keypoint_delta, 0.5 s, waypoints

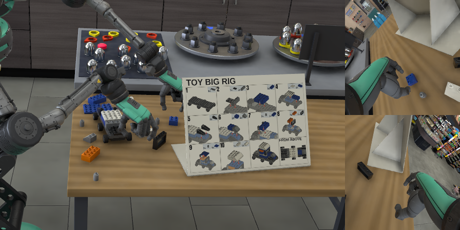R -33 869 1525, 1 100 0, 97 -1 -23, 39, tips 15 10 115, 15 84 116, 6 43 74, -10 41 66, -21 39 59. L 79 908 1821, 0 100 0, -100 0 4, 27, tips 15 -17 125, 15 -76 125, 7 -43 74, -10 -40 66, -21 -39 59. Base. Camera 969, 4 46 89, 100 -8 0

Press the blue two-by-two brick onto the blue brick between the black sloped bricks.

R500500500504500499496500501t500500500i501500501m500500500r500500499l499500499 L506540491504499500495499501t500500500r500500500l500500500 B500500500
